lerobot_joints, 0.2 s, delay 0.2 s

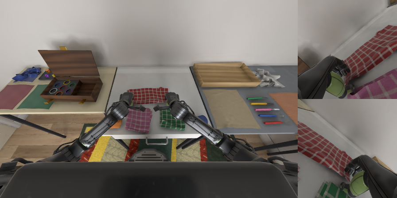R joints 18 31 -47 119 -8 -75 56, 459 -124 801, 26 0 -97, 97 0 26, 31, tips 15 24 124, 21 71 126, 4 70 125, -13 69 121, -28 73 110. L joints 13 26 -42 119 -10 -74 50, 460 116 802, 27 0 -96, -96 1 -27, 33, tips 15 -23 124, 21 -72 126, 4 -70 125, -13 -72 122, -28 -72 110. Torso joints 401. Base. Head 0 55. Camera 93 0 1363, 57 0 -82, 0 -100 0
{"right_j1.pos": 17.6, "right_j2.pos": 31.1, "right_j3.pos": -47.3, "right_j4.pos": 119.3, "right_j5.pos": -7.7, "right_j6.pos": -75.0, "right_j7.pos": 56.2, "right_grip.pos": 33, "right_thumb_x.pos": 15.2, "right_thumb_y.pos": 24.2, "right_thumb_z.pos": 124.1, "right_index_x.pos": 20.8, "right_index_y.pos": 71.3, "right_index_z.pos": 125.8, "right_middle_x.pos": 4.2, "right_middle_y.pos": 69.6, "right_middle_z.pos": 125.1, "right_ring_x.pos": -12.5, "right_ring_y.pos": 68.8, "right_ring_z.pos": 121.5, "right_little_x.pos": -27.6, "right_little_y.pos": 72.6, "right_little_z.pos": 109.7, "left_j1.pos": 13.4, "left_j2.pos": 25.8, "left_j3.pos": -42.0, "left_j4.pos": 118.8, "left_j5.pos": -10.2, "left_j6.pos": -73.9, "left_j7.pos": 49.6, "left_grip.pos": 34, "left_thumb_x.pos": 15.2, "left_thumb_y.pos": -23.2, "left_thumb_z.pos": 124.3, "left_index_x.pos": 21.1, "left_index_y.pos": -71.8, "left_index_z.pos": 125.6, "left_middle_x.pos": 4.2, "left_middle_y.pos": -70.0, "left_middle_z.pos": 125.5, "left_ring_x.pos": -12.7, "left_ring_y.pos": -72.3, "left_ring_z.pos": 121.8, "left_little_x.pos": -27.9, "left_little_y.pos": -72.5, "left_little_z.pos": 109.7, "t1.pos": 401.1, "forward.pos": 0.0, "left.pos": 0.0, "turn_left.pos": 0.0, "pan.pos": -0.1, "tilt.pos": 55.0}

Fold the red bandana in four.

{"right_j1.pos": 19.9, "right_j2.pos": 30.3, "right_j3.pos": -45.9, "right_j4.pos": 120.6, "right_j5.pos": 0.4, "right_j6.pos": -82.0, "right_j7.pos": 53.0, "right_grip.pos": 38, "right_thumb_x.pos": 15.0, "right_thumb_y.pos": 20.8, "right_thumb_z.pos": 124.4, "right_index_x.pos": 20.7, "right_index_y.pos": 72.0, "right_index_z.pos": 125.3, "right_middle_x.pos": 3.9, "right_middle_y.pos": 71.9, "right_middle_z.pos": 125.1, "right_ring_x.pos": -12.9, "right_ring_y.pos": 72.0, "right_ring_z.pos": 121.9, "right_little_x.pos": -27.4, "right_little_y.pos": 74.4, "right_little_z.pos": 109.1, "left_j1.pos": 15.7, "left_j2.pos": 25.0, "left_j3.pos": -40.6, "left_j4.pos": 120.2, "left_j5.pos": -2.7, "left_j6.pos": -81.8, "left_j7.pos": 46.4, "left_grip.pos": 37, "left_thumb_x.pos": 15.2, "left_thumb_y.pos": -21.1, "left_thumb_z.pos": 124.6, "left_index_x.pos": 21.2, "left_index_y.pos": -72.0, "left_index_z.pos": 125.5, "left_middle_x.pos": 4.2, "left_middle_y.pos": -72.0, "left_middle_z.pos": 125.4, "left_ring_x.pos": -12.5, "left_ring_y.pos": -72.5, "left_ring_z.pos": 121.7, "left_little_x.pos": -27.4, "left_little_y.pos": -74.3, "left_little_z.pos": 109.3, "t1.pos": 401.1, "forward.pos": 0.0, "left.pos": 0.1, "turn_left.pos": 0.0, "pan.pos": -0.3, "tilt.pos": 55.1}
